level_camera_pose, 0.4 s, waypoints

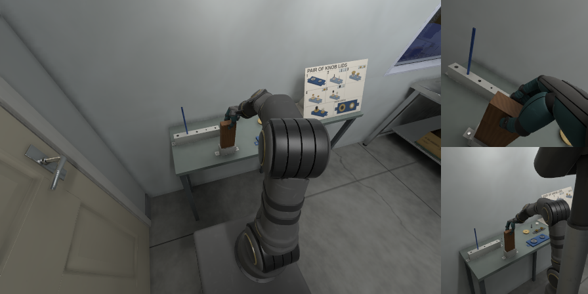R 33 485 537, -32 94 -8, -25 -1 97, 20, tips 12 20 104, 19 53 105, 3 53 105. Camera 1450, 0 76 64, 100 0 0
R508621384468594492475499597020t500500500i500500500m500500500

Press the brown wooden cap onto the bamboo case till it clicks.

R508624384468594492475500597006t500503500i500498500m500499500
